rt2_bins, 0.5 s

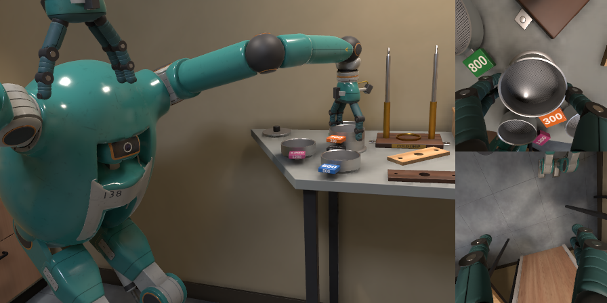R 402 -250 315, 0 0 -100, 0 100 0, 126, tips 0 -75 146, 12 74 147, -12 74 147. L 503 530 55, -1 1 -100, 81 -58 -1, 94, tips 0 59 145, 12 -52 147, -12 -52 147. Base. Camera 969 -656 382, -58 76 -28, 80 59 -8

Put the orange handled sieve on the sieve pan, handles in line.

0 128 128 128 128 128 128 0 128 128 128 128 128 128 128 128 128 129 127 136 128 128 128 12 128 140 127 128 113 127 128 114 127 128 128 128
